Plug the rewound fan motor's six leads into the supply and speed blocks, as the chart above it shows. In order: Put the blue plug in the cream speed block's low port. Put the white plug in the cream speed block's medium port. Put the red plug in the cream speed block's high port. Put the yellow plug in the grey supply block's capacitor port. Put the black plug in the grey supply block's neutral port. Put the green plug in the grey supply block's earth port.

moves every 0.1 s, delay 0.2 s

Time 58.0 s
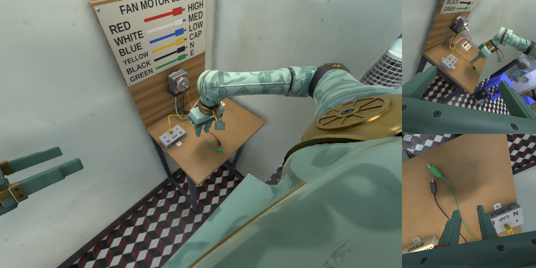C552 R500618346490599496417489445029e577558341 L432567290556538573582462457110e402592194

R517500499485505489500
R516500500486505490500
R515502500486505490500
R514503500485505489500
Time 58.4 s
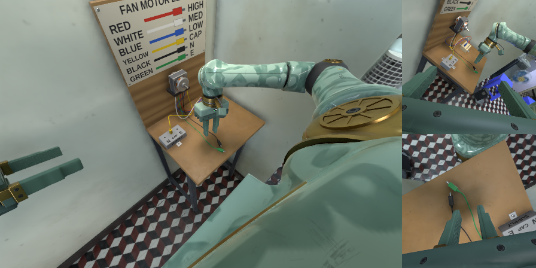C552 R508618346504596473411491455029e575557343 L432567290556538573582462457110e402592194

R512504500485505489500
R511505500486505490500
R510506500487504490500
R508507500489504491500
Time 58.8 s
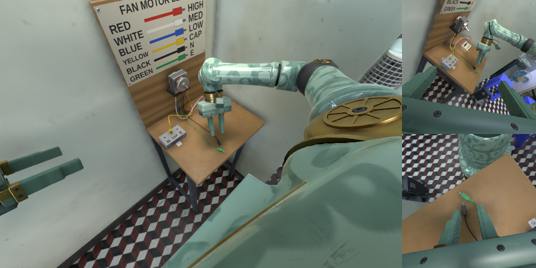C552 R514620346515586451407496464029e569559344 L432567290556538573582462457110e402592194

R505509500492503494500
R503509499495501497500
R502505499
hold
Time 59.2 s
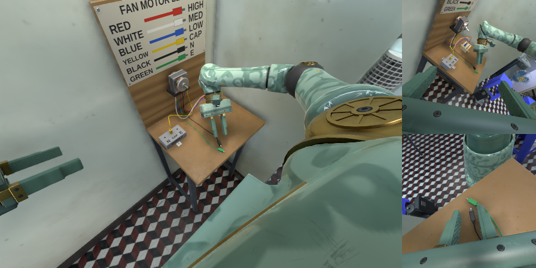C552 R517623346521575438405501469029e564562345 L432567290556538573582462457110e402592194

hold
R500503500
R500506500
R499511499500498500500
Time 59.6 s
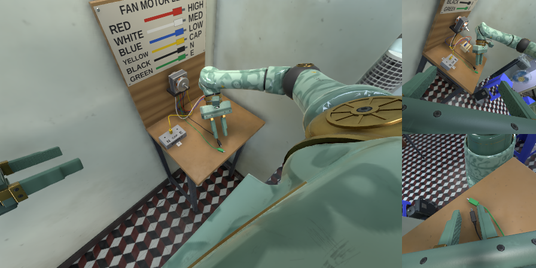C552 R517624346522575437405501469029e564562345 L432567290556538573582462457110e402592194

R499515499500496501500
R499517500
R500517500500499500500
R500513499500499500500
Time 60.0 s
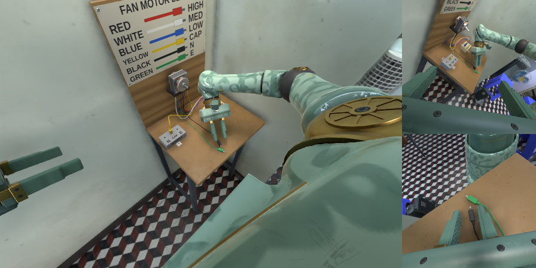C552 R517630346523575438406500466029e561566344 L432567290556538573582462457110e402592194

R500508500
hold
hold
R501499500500500500471
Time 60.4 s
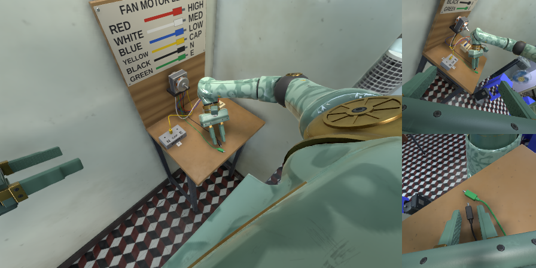C552 R517635346524574438406500465029e559568344 L432567290556538573582462457110e402592194

hold
hold
R500500499
hold
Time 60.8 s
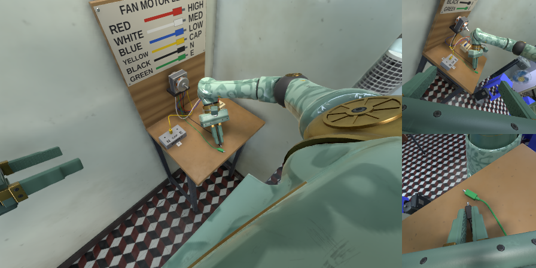C552 R517635346524574438406500465010e559568344 L432567290556538573582462457110e402592194

hold
R499494500
R498487499501500501500
R495480498505499503500
R492477497509498506500
R489479496512498508500e518492498
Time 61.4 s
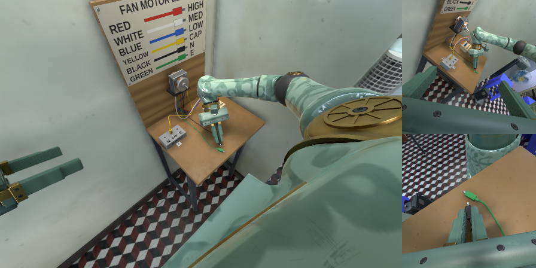C552 R516631346523576439407500464010e562565344 L432567290556538573582462457110e402592194

R486483496514498509500
R485487496514498508500
R484488496515497509500
R483489496515497509500
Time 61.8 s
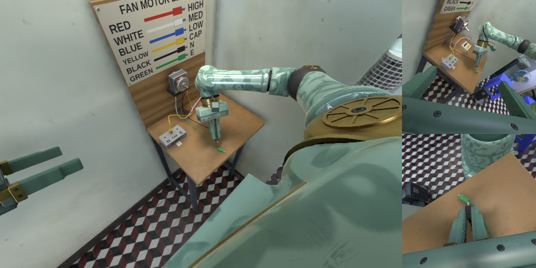C552 R510622344515589456408497461010e569561344 L432567290556538573582462457110e402592194

R482490496515497509500
R480492496515497509500
R478493496515498509500
R478494496514498509500
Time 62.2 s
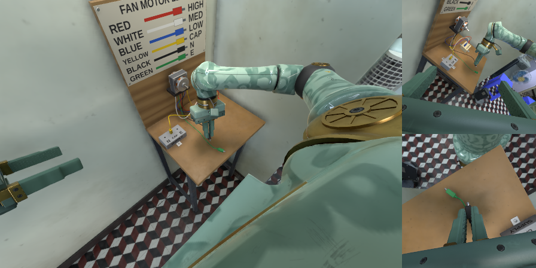C552 R503618343505598479411495455010e571560343 L432567290556538573582462457110e402592194

R477494497514497509500
R477495497515497509500
R477496497515497509500
R476497498515497509500
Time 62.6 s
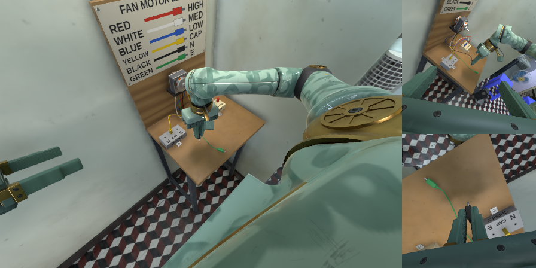C552 R492616341492600501414493450010e568563343 L432567290556538573582462457110e402592194

R476498499515497509500
R477499500515497509500
R477499501515497509500
R477499502515498509500
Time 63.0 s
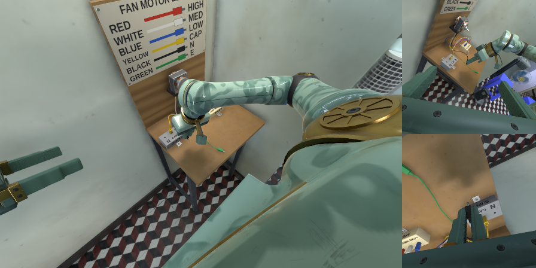C552 R482615341478595523417494445010e563569342 L432567290556538573582462457110e402592194

R478501503516498509500
R479501505516497510500
R480502506515497509500
R480503508514497508500
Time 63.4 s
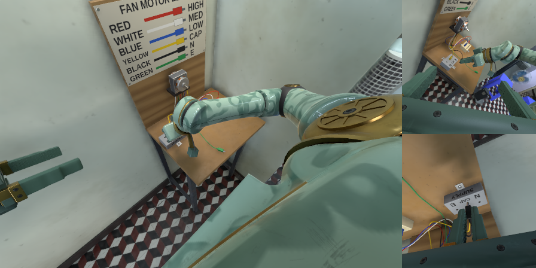C552 R472615342464583543420497441010e559577339 L432567290556538573582462457110e402592194

R481503511513498507500
R485503511508498505500
R490503509504499502500
R495502506502500501500
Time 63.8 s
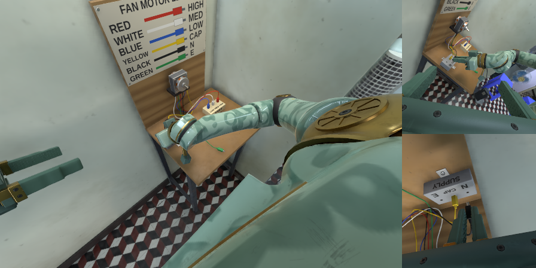C552 R463617346454568557422500437010e556581337 L432567290556538573582462457110e402592194

hold
hold
R501499500
hold
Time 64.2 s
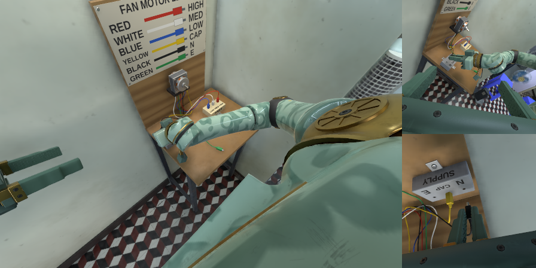C552 R461617348453566558423500437010e555581337 L432567290556538573582462457110e402592194

R500502500
R500505500500500499500
R501508500
R501511500500500499500
R501511500
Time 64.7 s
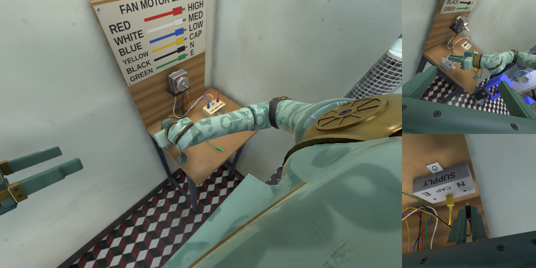C552 R461620348453567558423500437010e555582336 L432567290556538573582462457110e402592194

R501509500
R501506500
R500504500
R500504499
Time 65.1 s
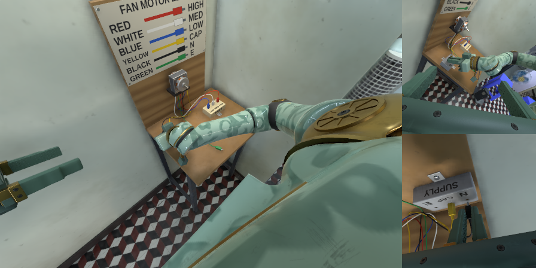C552 R461624349454567558423501437010e556583335 L432567290556538573582462457110e402592194

R501505499499500499500
R501506499
R501508499498500498500
R502511499
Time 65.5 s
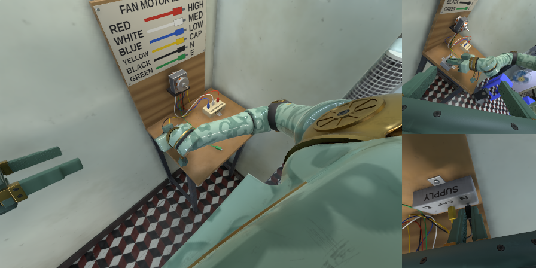C552 R461625349454567558423501437010e555584335 L432567290556538573582462457110e402592194

R502513498497500498500
R503513498497500497500
R503516498496500496500
R503518498495500496500
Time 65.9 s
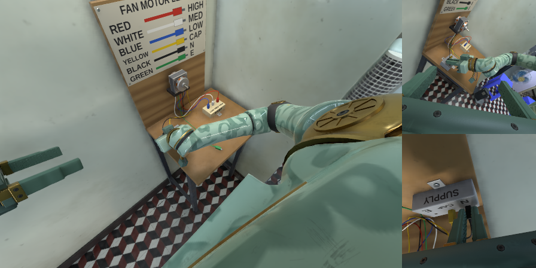C552 R461627349454567558423501437010e555584335 L432567291556538573582462457110e402592195

R503519498e498499502
R503515498496500497500
R502510499497500498500
R502506499498500498500
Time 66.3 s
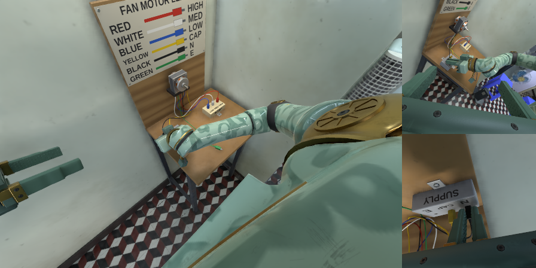C552 R461627349454567558423501437010e555584336 L432567291556538573582462457110e402592195

R501502500499500499500
R501499500
R501498500500500500500
hold
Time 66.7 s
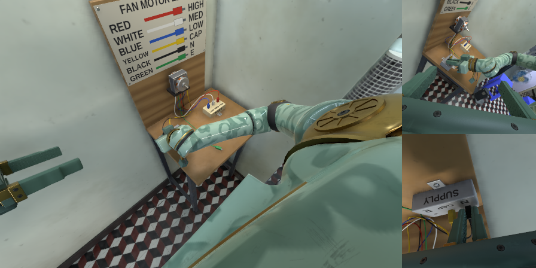C552 R461626348454567558423501437010e555584335 L432567290556538573582462457110e402592194

hold
hold
R501501500
R501503500
hold
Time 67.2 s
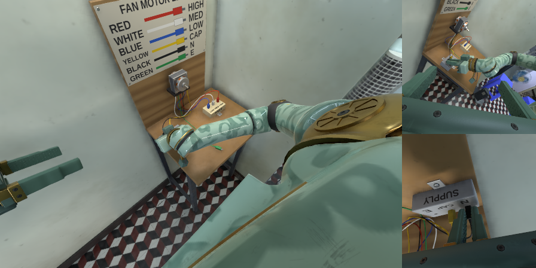C552 R461627349453567558423501437010e555584335 L432567290556538573582462457110e402592194

R501501500500500499510
R501501500499500499509
hold
R500499500500500500500
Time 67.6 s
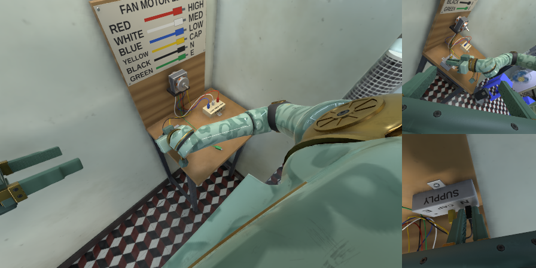C552 R461627348454567558423501437019e556584335 L432567290556538573582462457110e402592194

R501499499
R504496496
R509493492499500499500
R517491488497499496500
R522491486494498492500
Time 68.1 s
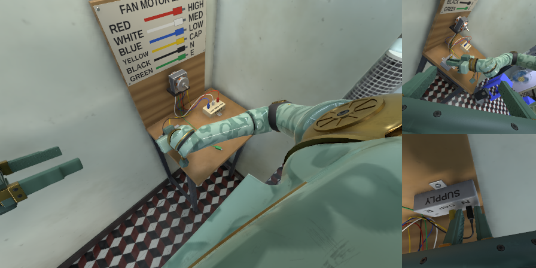C552 R462626347454567558423501436019e557583335 L432567290556538573582462457110e402592194

R523493489491498489500e508485509
R522494491489497487500
R521495493489496486500
R522495494489497486510
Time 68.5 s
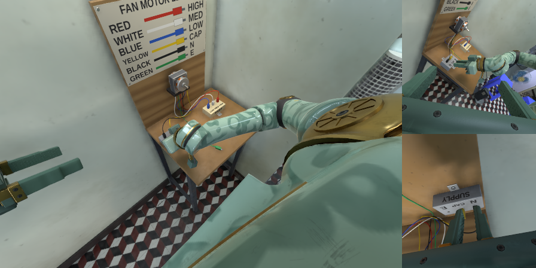C552 R472622342461578549425504434019e561578338 L432567290556538573582462457110e402592194

R524495495489497486500
R524495495489497486500
R524496496489497485500
R524496497488497485500
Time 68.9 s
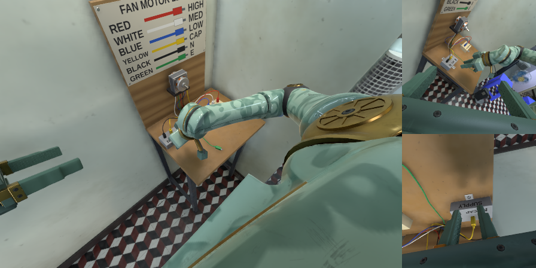C552 R482620340477592533430508429029e563571341 L432567290556538573582462457110e402592194

R525497497488497486500
R525497497489496486500
R525498498489496486500
R523498499489497486500
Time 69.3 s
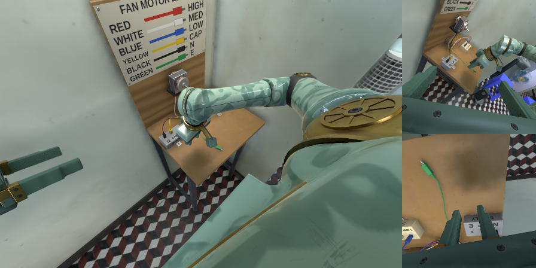C552 R492618338496599516436510424029e565565344 L432567290556538573582462457110e402592194

R523499500489497486500
R522500499489497486500
R521500499489497486500
R520500500489497486500
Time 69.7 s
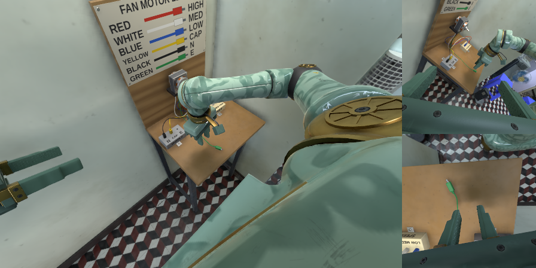C552 R503618338517599499442509419029e564561345 L432567290556538573582462457110e402592194

R518502500489497486500
R517503500490497486500
R516504500490497486500
R514505500489496486500
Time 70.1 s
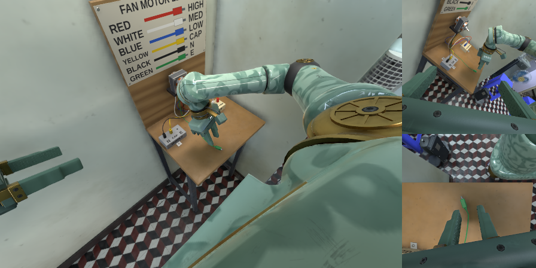C552 R511619337537591484447507415029e561559347 L432567290556538573582462457110e402592194

R511506500490497487500
R509507500492497489500
R507508500494498493500e488499502
R504509500497499496500e491498502
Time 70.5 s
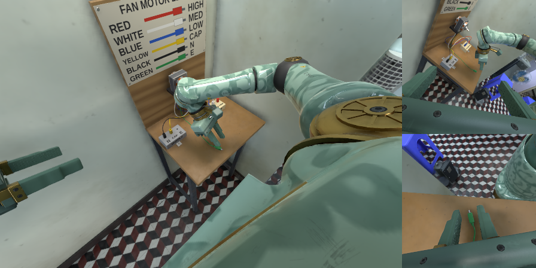C552 R517621337555579473452503412029e554559348 L432567290556538573582462457110e402592194

R502505500e496500501
R501501500
R501500500500500500500
hold
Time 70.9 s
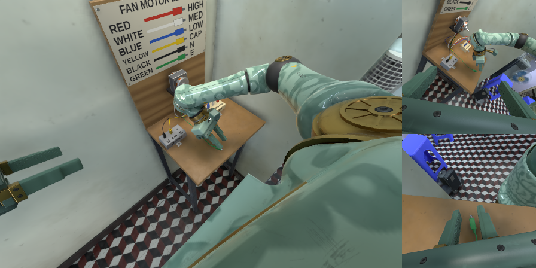C552 R518624338560574470454502411029e552559349 L432567290556538573582462457110e402592194

hold
R497501501
R495503503500499500500
R494508504499498501500e491501500
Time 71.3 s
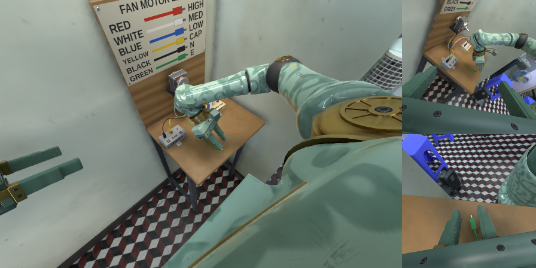C552 R518624338560574470454501411029e551559349 L432567290556538573582462457110e402592194

R494514504499497501500
R495518503
R498519501500499501500
R499514500
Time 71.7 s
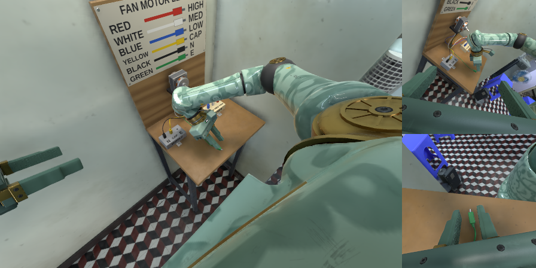C552 R515629340561574471457500410029e547562348 L432567290556538573582462457110e402592194

R500508499
R500504499
hold
hold
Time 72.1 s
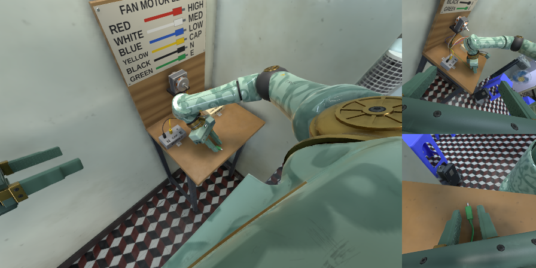C552 R515635340560574471457500410029e546565347 L432567290556538573582462457110e402592194

R500499500500500500471
hold
hold
hold
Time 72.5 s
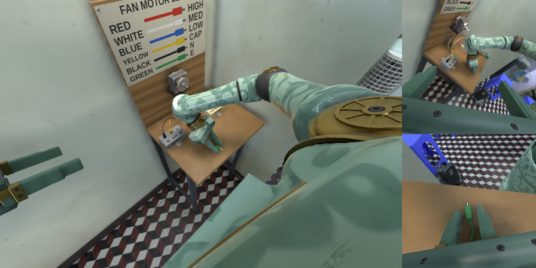C552 R515635340560574471457500410010e546565347 L432567290556538573582462457110e402592194

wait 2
R500494500
R500487500501500501500
R498480500503501505500
R495477501505501509500
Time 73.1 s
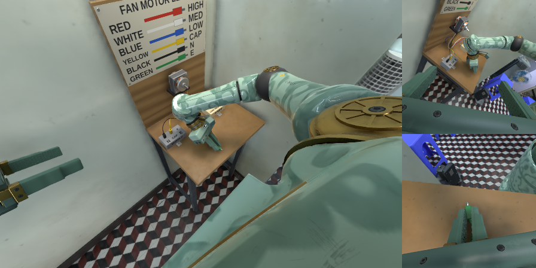C552 R515633340560575471457500410010e547563348 L432567290556538573582462457110e402592194

R493480502506501512500
R492484503507501514500
R491486503508501515500
R490488503508502515500
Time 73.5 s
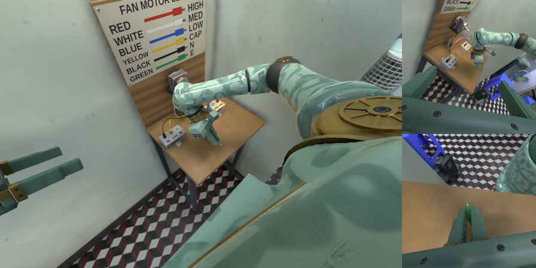C552 R512624341548585478456501410010e556558349 L432567290556538573582462457110e402592194

R489490503508502516500
R488491504508501516500
R487492505508501515500
R486493505509501515500
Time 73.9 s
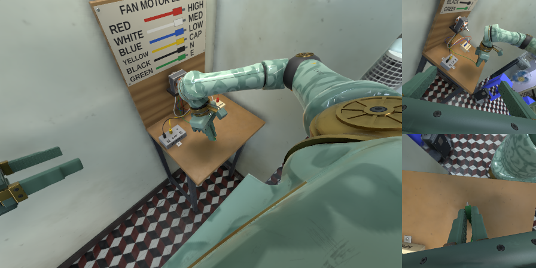C552 R507619342525596489454502411010e565556347 L432567290556538573582462457110e402592194

R485494505509501516500
R484495506508501516500
R484495506508501515500
R484496507508501515500
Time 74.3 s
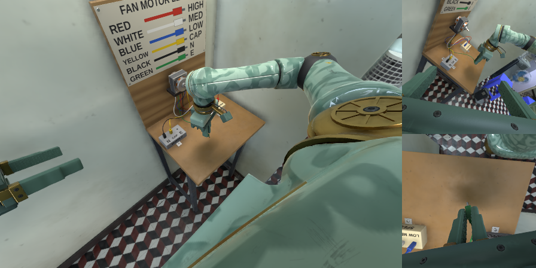C552 R501617345502600502452503412010e571555345 L432567290556538573582462457110e402592194

R483497507508502516500
R483498507509502516500
R483499507509501515500
R482500508508501515500
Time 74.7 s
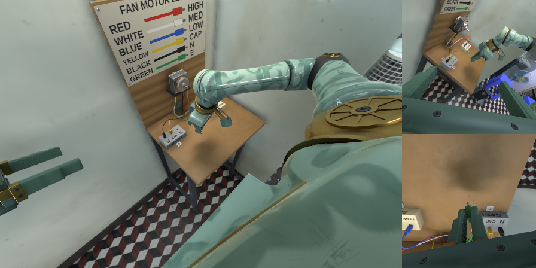C552 R493615348479597515449502414010e576554343 L432567290556538573582462457110e402592194

R482500508508501516500
R482501508509501516500
R483501509509502516500
R482502509508502516500
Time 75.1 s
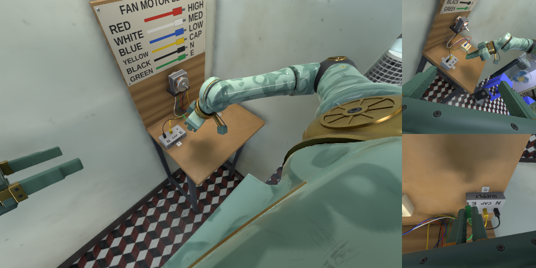C552 R485615352458587527448502415010e579556341 L432567290556538573582462457110e402592194

R481504510508501514500
R481504511507501512500
R484504510504501508500
R488503507502501504500
